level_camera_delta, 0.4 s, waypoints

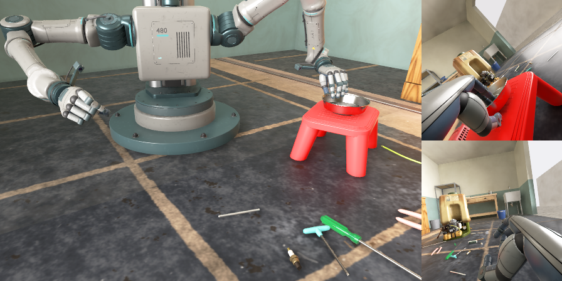R -246 259 702, 86 51 -9, 16 -43 -89, 20, tips 17 20 105, 17 75 105, 6 36 87, -8 31 78, -18 33 70. L 431 323 1059, 9 85 -52, -7 53 85, 25, tips 15 -27 121, 21 -67 123, 4 -68 123, -13 -68 119, -27 -70 108. Camera 505, 0 42 91, 100 0 0

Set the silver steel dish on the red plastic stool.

R500500500500500500501t500500500i500500500m500500500r500500499l500500500 L496457530489500500501t500500500i500500500m500500500r500501500l500500500
